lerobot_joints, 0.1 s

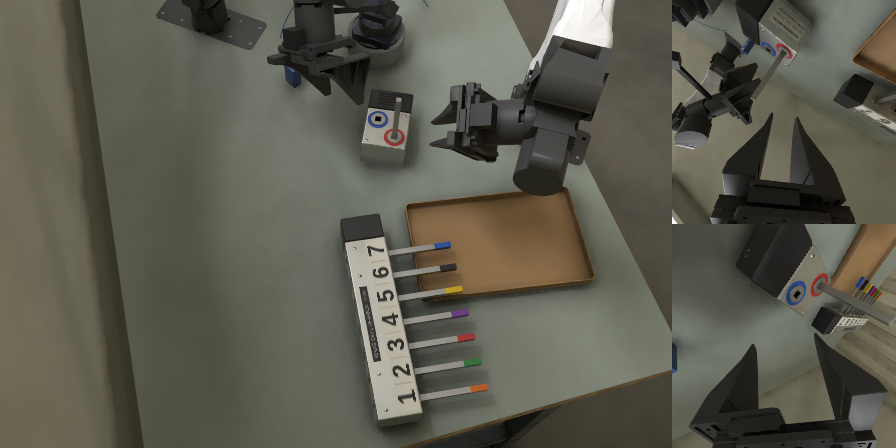R joints 74 -11 125 37 115 93, 182 16 99, 52 30 -80, 28 83 49, 75. L joints -6 -20 126 74 28 -64, 233 186 156, 9 -88 -47, 87 30 -39, 28. Camera 803 286 985, -41 -19 -89, -41 91 -1
{"right_j1.pos": 74.1, "right_j2.pos": -10.5, "right_j3.pos": 125.4, "right_j4.pos": 37.1, "right_j5.pos": 114.5, "right_j6.pos": 92.9, "right_grip.pos": 100, "left_j1.pos": -5.8, "left_j2.pos": -20.5, "left_j3.pos": 125.8, "left_j4.pos": 74.5, "left_j5.pos": 28.2, "left_j6.pos": -63.8, "left_grip.pos": 38}

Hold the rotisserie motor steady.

{"right_j1.pos": 80.1, "right_j2.pos": -5.9, "right_j3.pos": 121.8, "right_j4.pos": 38.9, "right_j5.pos": 120.3, "right_j6.pos": 91.3, "right_grip.pos": 100, "left_j1.pos": 3.9, "left_j2.pos": -30.7, "left_j3.pos": 129.3, "left_j4.pos": 69.3, "left_j5.pos": 31.5, "left_j6.pos": -63.7, "left_grip.pos": 38}
